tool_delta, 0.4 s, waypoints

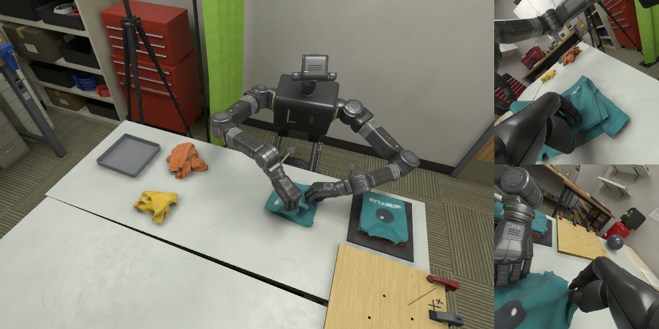R 192 894 630, 14 99 -3, 64 -11 -76, 0, tips 15 37 124, 21 51 126, 3 49 126, -13 47 121, -28 50 110. L 313 1000 739, -22 97 6, 94 22 -24, 20, tips 15 -28 124, 21 -61 126, 4 -65 125, -12 -62 122, -28 -66 109. Base. Camera 1026, 2 73 68, 100 -2 0

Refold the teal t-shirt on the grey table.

R500500500t504532484i498481491m502491495r500501500l500500500 L500494501500500500486t499494500i500510499m500508500r500510500l501510500 B500500500
